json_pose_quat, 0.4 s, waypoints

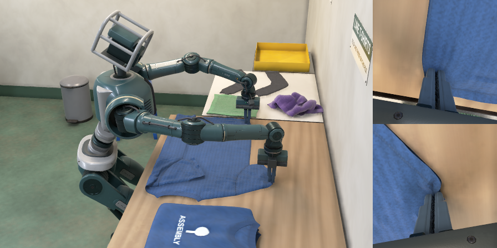R 596 -409 815, 1 1 -100, 96 -27 1, 3. L 605 95 815, -1 -1 -100, -96 27 0, 3. Base. Camera 160 -1886 1836, 7 89 -46, 100 -9 -2
{"right": {"position": [0.596, -0.409, 0.815], "rotation": [0.002, -0.798, -0.603, -0.008], "gripper": 0.003}, "left": {"position": [0.605, 0.095, 0.815], "rotation": [0.006, 0.604, -0.797, 0.003], "gripper": 0.003}, "base": [0.000, 0.000, 0.000]}

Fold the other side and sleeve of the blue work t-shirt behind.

{"right": {"position": [0.597, -0.408, 0.817], "rotation": [0.001, -0.797, -0.603, -0.009], "gripper": 0.002}, "left": {"position": [0.605, 0.095, 0.817], "rotation": [0.004, 0.608, -0.794, 0.008], "gripper": 0.000}}
